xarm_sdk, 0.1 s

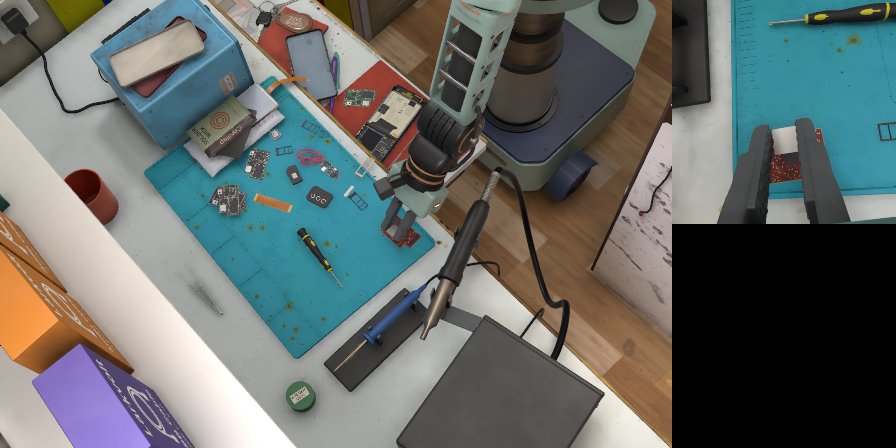R 623 236 812, 62 1 -78, 2 -100 0, 17. Camera 917 658 2048, -18 -37 -91, -73 67 -12
arm.set_servo_cartesian([622.7, 235.5, 812.0, 180.0, -38.5, 1.2])
arm.set_gripper_position(180)

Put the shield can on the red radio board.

arm.set_servo_cartesian([607.4, 236.2, 805.2, 180.1, -38.5, 1.8])
arm.set_gripper_position(110)
